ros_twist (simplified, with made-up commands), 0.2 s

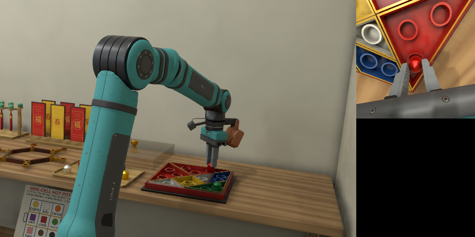R 739 35 58, 0 0 -100, 53 85 0, 24. Camera -536 -620 468, 83 53 -18, 54 -84 7

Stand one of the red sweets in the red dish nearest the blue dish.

twist: {linear: {x: -0.003, y: -0.002, z: -0.020}, angular: {x: 0.00, y: 0.00, z: 0.00}}
gripper: {position: 0.022}
